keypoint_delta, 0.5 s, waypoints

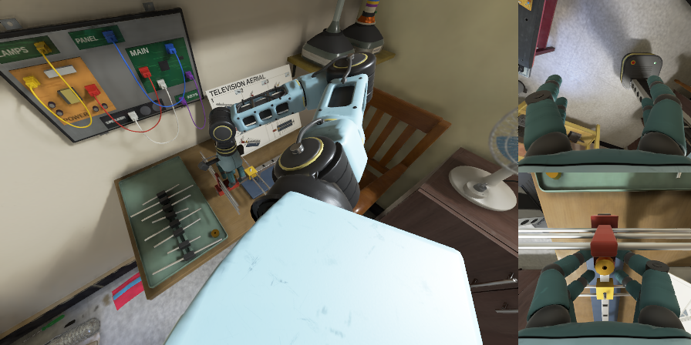R -93 508 375, 0 100 -1, -58 0 81, 28, tips 19 -23 131, 19 22 131, -19 23 131, -19 -23 131. L -409 305 -374, 0 100 0, 41 0 91, 112, tips 19 66 131, 19 -66 131, -19 -66 131, -19 66 131. Base. Head -66 52. Camera 1417, 0 79 62, 100 0 0

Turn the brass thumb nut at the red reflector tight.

R509488496502500497497500504t500499500i500500500m500499500r500500500 L500500500500500500500500500 B500500500
